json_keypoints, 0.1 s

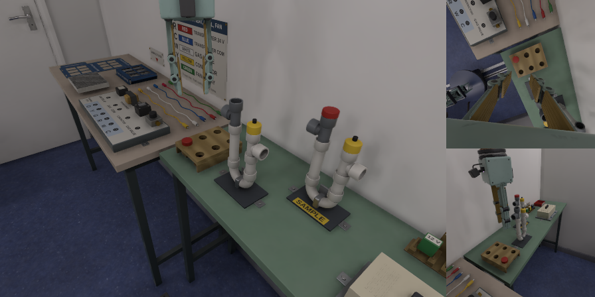R 855 86 255, 0 -1 -100, 87 -50 1, 55. Camera 512 -493 517, 50 65 -58, 79 -61 1
{"arm": {"points": [854.6, 87.9, 375.0, 822.3, 104.9, 254.7, 887.4, 67.6, 255.3]}}

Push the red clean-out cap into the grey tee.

{"arm": {"points": [849.3, 113.0, 331.0, 817.2, 131.3, 210.8, 882.4, 94.0, 211.2]}}
